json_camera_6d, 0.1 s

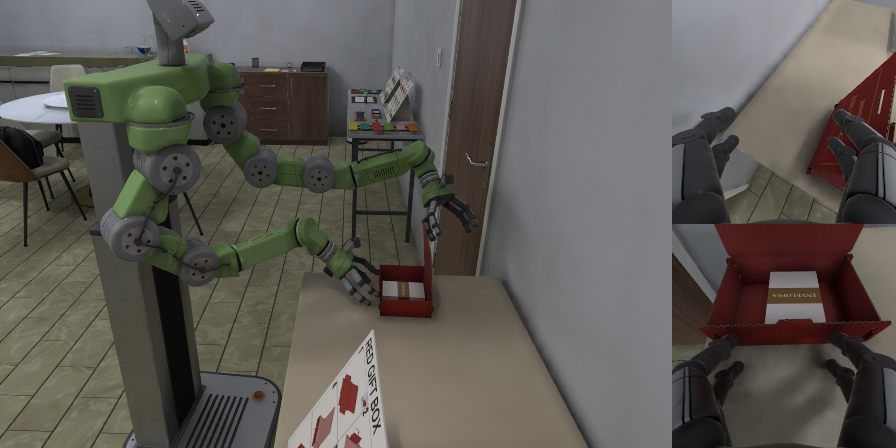R 99 176 1398, 76 61 23, -7 42 -91, 100, tips 19 -58 147, 18 58 146, -18 58 147, -18 -58 147. L 333 17 1397, 33 88 -35, -90 18 -40, 109, tips 18 63 147, 18 -62 147, -18 -63 147, -18 62 147. Base. Camera 773, 1 -91 -42
{"right": {"position": [0.099, 0.176, 1.398], "rotation": [0.649, -0.672, -0.357, -0.066, 0.418, -0.906], "gripper": 0.100, "thumb": [0.019, -0.058, 0.147], "index": [0.018, 0.058, 0.146], "middle": [-0.018, 0.058, 0.147], "ring": [-0.018, -0.058, 0.147]}, "left": {"position": [0.333, 0.017, 1.397], "rotation": [0.291, -0.448, -0.845, -0.899, 0.175, -0.402], "gripper": 0.109, "thumb": [0.018, 0.063, 0.147], "index": [0.018, -0.062, 0.147], "middle": [-0.018, -0.063, 0.147], "ring": [-0.018, 0.062, 0.147]}, "base": [0.000, 0.000, 0.000]}

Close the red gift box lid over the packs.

{"right": {"position": [0.099, 0.176, 1.398], "rotation": [0.648, -0.673, -0.357, -0.065, 0.418, -0.906], "gripper": 0.100, "thumb": [0.019, -0.058, 0.147], "index": [0.018, 0.057, 0.146], "middle": [-0.018, 0.058, 0.146], "ring": [-0.018, -0.057, 0.147]}, "left": {"position": [0.304, 0.016, 1.400], "rotation": [0.289, -0.450, -0.845, -0.900, 0.173, -0.400], "gripper": 0.110, "thumb": [0.018, 0.063, 0.147], "index": [0.018, -0.063, 0.147], "middle": [-0.018, -0.063, 0.147], "ring": [-0.018, 0.063, 0.147]}, "base": [0.000, 0.000, 0.000]}
